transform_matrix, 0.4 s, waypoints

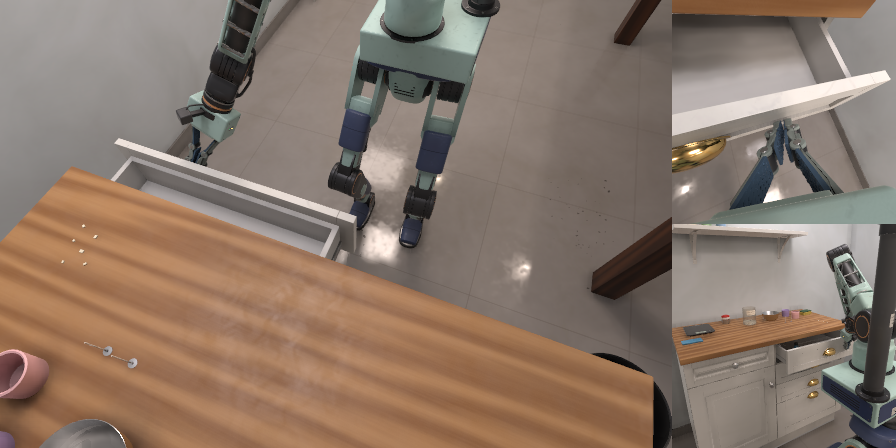R 491 -379 808, 45 -38 -81, -9 -92 37, 4. Camera 876 181 1514, -45 -22 -87, -38 92 -4
matrix: 0.889 -0.094 0.447 0.491 0.091 -0.923 -0.375 -0.379 0.448 0.374 -0.812 0.808; gripper: 0.004

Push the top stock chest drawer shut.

matrix: 0.862 -0.097 0.498 0.574 0.094 -0.934 -0.344 -0.379 0.499 0.343 -0.796 0.810; gripper: 0.007
